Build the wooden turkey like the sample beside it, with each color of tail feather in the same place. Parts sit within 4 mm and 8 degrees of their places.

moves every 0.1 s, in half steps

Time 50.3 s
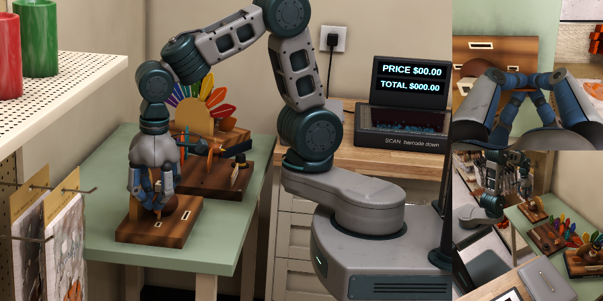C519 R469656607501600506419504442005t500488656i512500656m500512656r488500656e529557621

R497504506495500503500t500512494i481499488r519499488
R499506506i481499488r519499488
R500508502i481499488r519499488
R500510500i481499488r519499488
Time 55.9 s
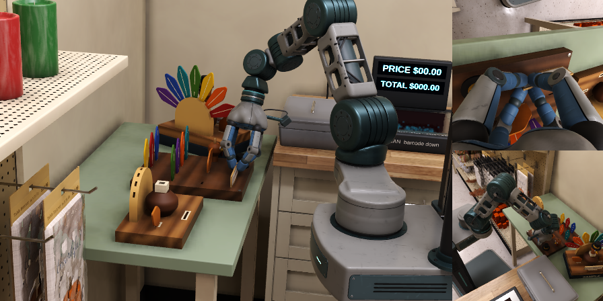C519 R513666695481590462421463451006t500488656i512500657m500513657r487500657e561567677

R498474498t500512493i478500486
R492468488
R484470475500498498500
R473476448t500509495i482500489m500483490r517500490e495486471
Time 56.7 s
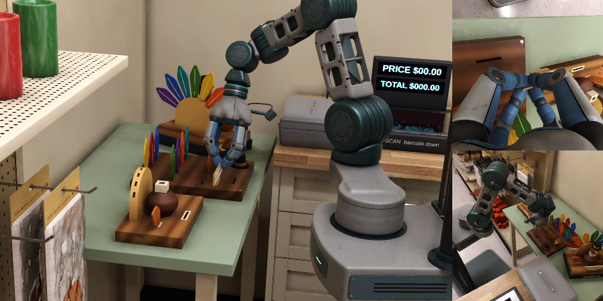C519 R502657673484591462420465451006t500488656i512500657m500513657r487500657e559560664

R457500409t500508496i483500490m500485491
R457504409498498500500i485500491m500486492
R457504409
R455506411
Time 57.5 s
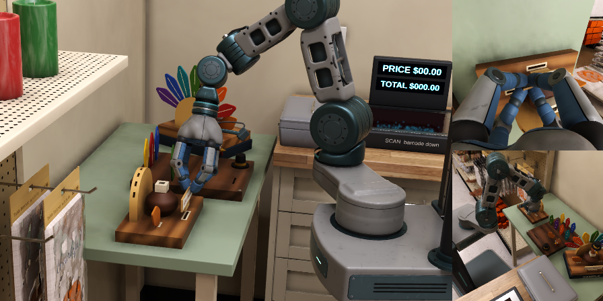C519 R486660640486591461420466450006t500488656i512500657m500513657r487500657e548557650

R497502493
R500500500
hold
R500500500502500500500
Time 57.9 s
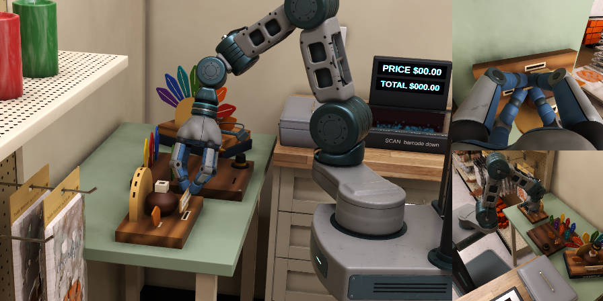C519 R486660640485591461420466450006t500488656i512500657m500513657r487500657e548557650

R502504500
R502508498500498500500
R500512500
R500514500
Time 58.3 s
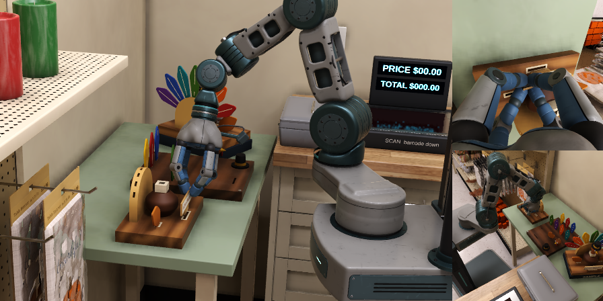C519 R486662640486591461421466449006t500488656i512500657m500513657r487500657e547557650

R500516500
R500518500
R500518500
R500516500
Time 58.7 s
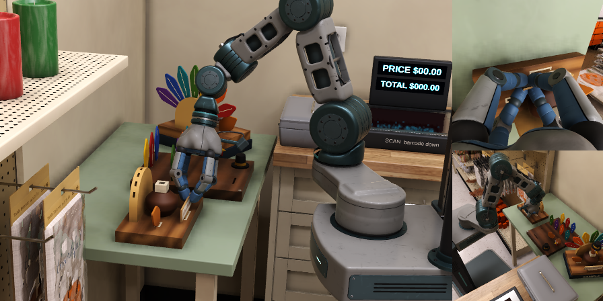C519 R486665640486591461421466449006t500488656i512500657m500513657r487500657e545558651

R500510500
hold
Rt500508496i483499490m501485491r515499491
Ri482499490m501484491r516499491
Rt500507496i486500492m500488493r512500493
Rt500502499i495500498m500496498r504500498
R500500500t500499500i501500500m500501500r499500500
R500498502t500497500i503500500m500503500r497500500
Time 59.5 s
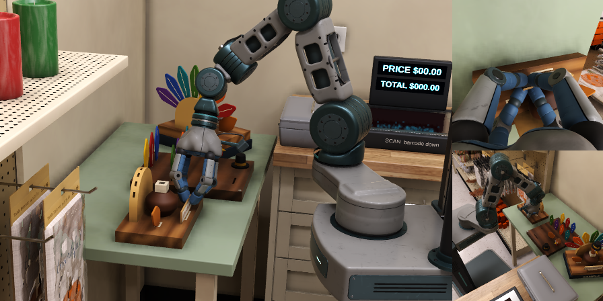C519 R486667640486591461421466449008t500487656i513500657m500514657r486500657e544559651

R500496502t500495500i505500500m500505500r495500500
R503484507t500489501i511500500m500510500r490500500
R506472513t500489501i511500500m500510500r490500500
R507466528502500498500t500494501i507500500m500506501r494500501
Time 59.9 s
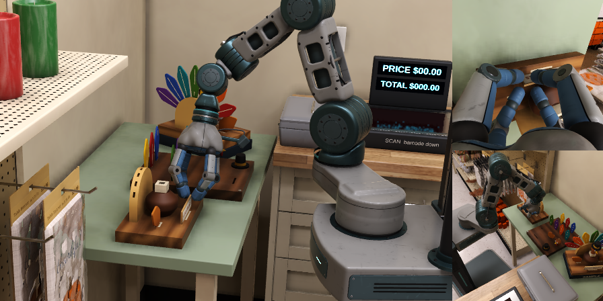C519 R487663642486591461421466449026t500477657i522500658m500522657r478500657e546558651

R508468544503498496500m500502500
R512474571505498493500
R514478594508498491500
R514480602508498491500
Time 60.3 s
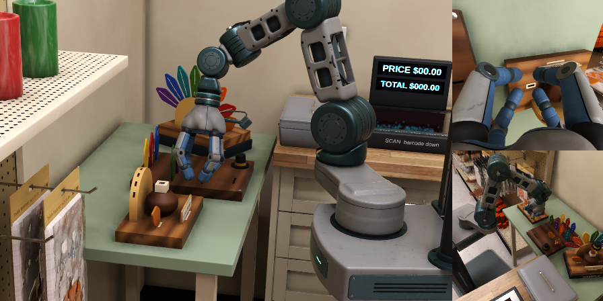C519 R489658653489593464420470447029t500476658i525500657m500524657r476500658e549558654

R512482604510498492500e499516538
R512482606509498494500
R514484606509498495500
R512488606509500495500
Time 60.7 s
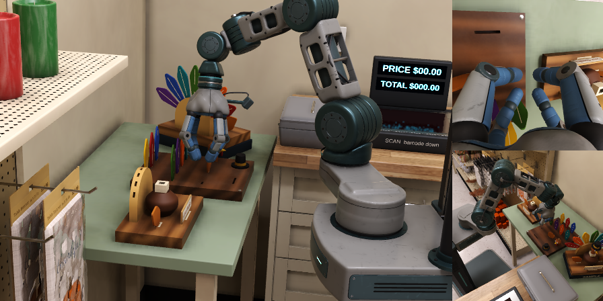C519 R492653679495595470420478444029t500476658i525500657m500524657r476500658e548562663

R512492604509500497500
R514498604506500499500
R515504600506500499500
R510510581506502499500
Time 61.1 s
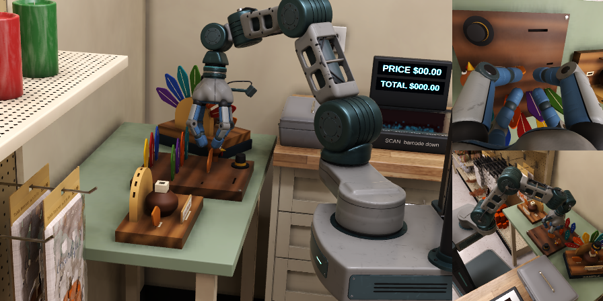C519 R496653701496597475420482443029t500476658i525500657m500524657r476500658e546567673

R506512556
R503506527
R501502508502500500500
hold
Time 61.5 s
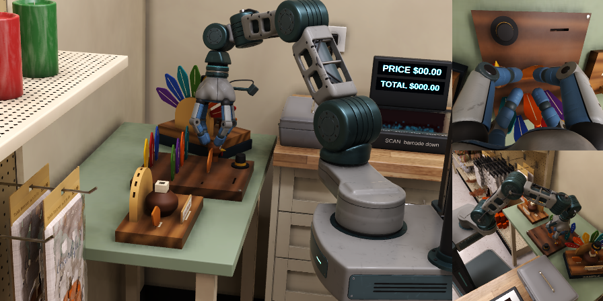C519 R497655709496597476419483444029t500476658i525500657m500524657r476500658e545570677

hold
R499516496t500505500i495500500m500496500r506500500
R497532491
R498538487502500500500t500505500i495500500r506500500
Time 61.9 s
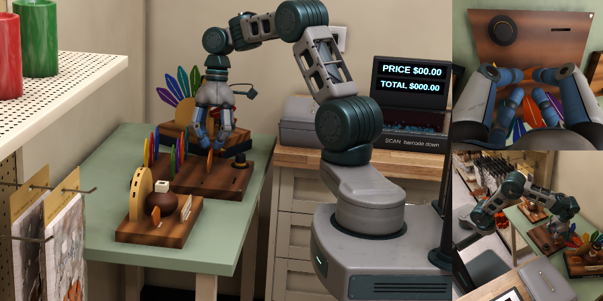C519 R496658708496597476419483444023t500479658i522500658m500522657r479500658e545571676

R498534489t500505500i495500500m500496501r506500500
R499520494t500505500i495500500m500496501r506500500
R500508498t500505500i495500500m500495500r506500500
Rt500505500i495500500m500494500r506500500
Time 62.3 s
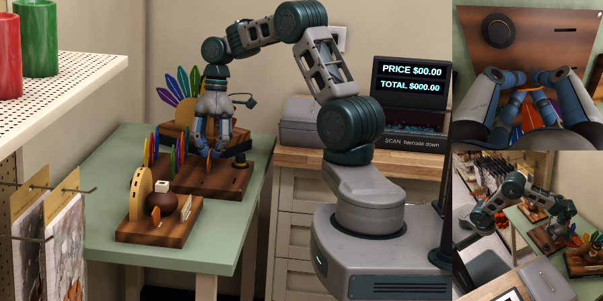C519 R496663707496597477419484443014t500485658i516500658m500517658r485500658e545571676

Rt500501500i495500500m500494500r501500500
Ri497500500m500494500r501500499
R500498500t500505498i494500497m500495497r508500496
R500486500t500511494i487500492m500487492r518500491
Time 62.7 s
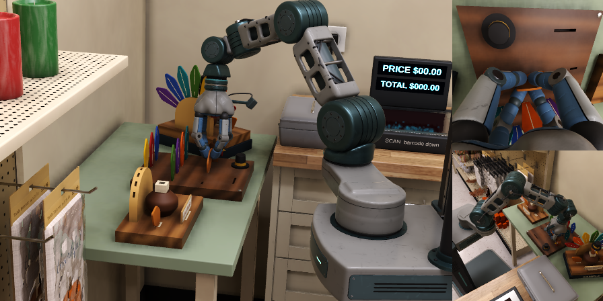C519 R496663707496597477419484443010t500485658i514500658m500514659r486500659e545571676

R498472498t500516491i479500486m500480486r525500485
R497466485t500515491i479500486m500479486r524500485
R490466466m500480487
R483472434i480500488
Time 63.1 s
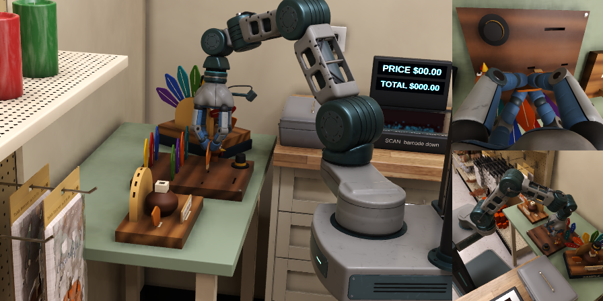C519 R495656703496597478419484444005t500488657i512500656m500512657r488500658e546568673

R474478408500498498500
R470482395e504474446
R468484395500500500500
R466488396500502502500
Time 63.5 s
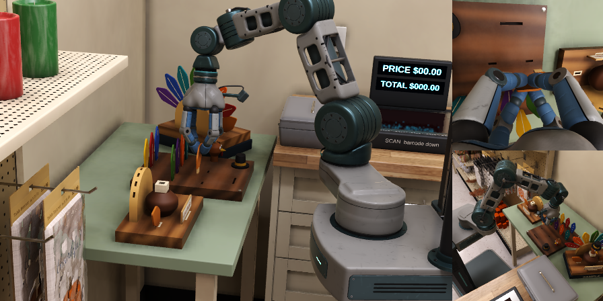C519 R489652683497598478419485443005t500488657i512500656m500512657r488500658e547562661

R460494395
R453506398
R454516406500500500500
R462522426500500498500
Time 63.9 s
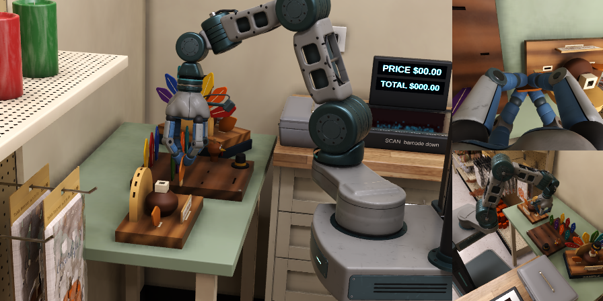C519 R480653661496598479419484443005t500488657i512500656m500512657r488500658e543559652

R472522450
R484514475500500500500
hold
hold
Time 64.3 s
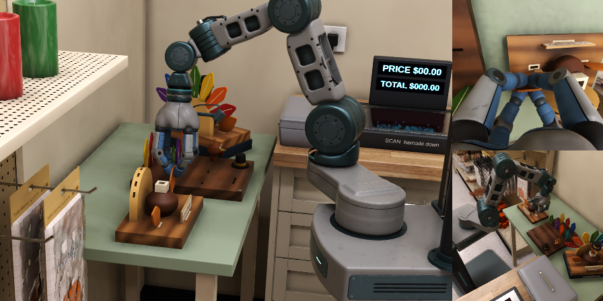C519 R476656654497598479419485443005t500488657i512500656m500512657r488500658e539560649

hold
hold
hold
R502504502504498503500
R502508502505498505500
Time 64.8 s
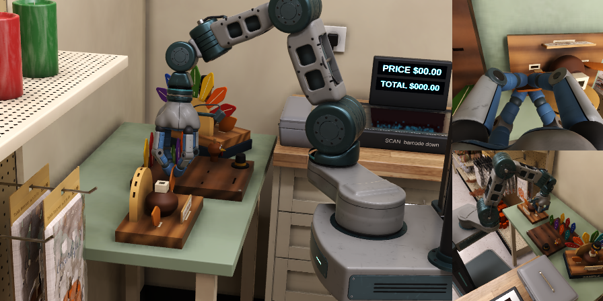C519 R476656654496598479419485443005t500488657i512500656m500512657r488500658e539559649

R502510500i480499488m499480488r523499486
R502514500i480499488m499480488r523499486
R500518500i480499488m499480488r523499486
R500520500i480499488m499480487r523499485
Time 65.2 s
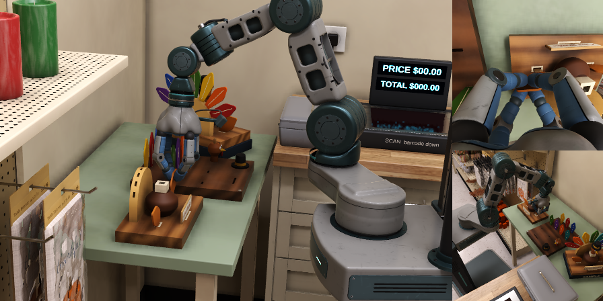C519 R476659655495598481420485442005t500488657i512500656m500512657r488500658e539560649

R500520500i480499488m499480487r523499485
R500520500i480498488m499480487r523498485
R500512500i480498488m499480488r523498486
Ri480498488m499480488r523498486
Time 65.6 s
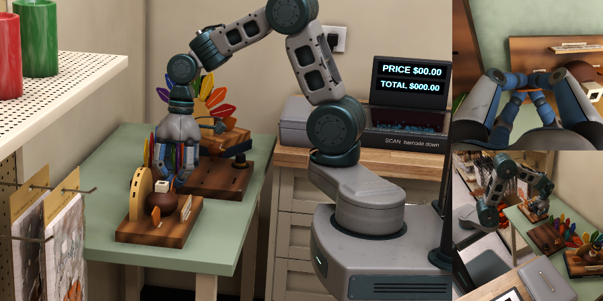C519 R476663655495598481420485442005t500488657i512500656m500512657r489500657e537560650

Ri480498488m499480488r523498486
Ri480498488m499480488r523498486
Rt500510495i485499492m499485491r518499490
Rt500504498i495500497m500495497r506500497
R500498500t500499500i501500500m500501500r499500500
Rt500497500i503500500m500503500r497500500
R500494502t500495500i505500500m500505500r495500500
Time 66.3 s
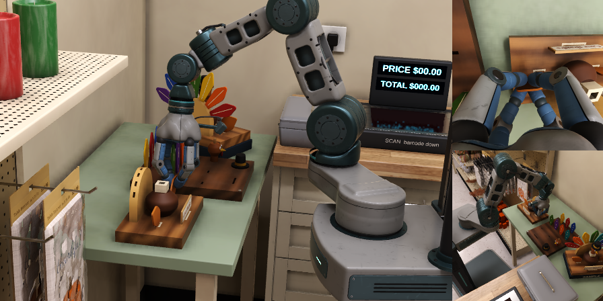C519 R476663655495598481420485442010t500486657i514500657m500514657r486500658e538560650

R501482504t500489500i511500500m500511500r488500499
R501468508t500488500i512500500m500511500r487500499
R495454515t500494500i507500500m500507500r492500499
R487446526502500502500i502500500m500502500r498500500
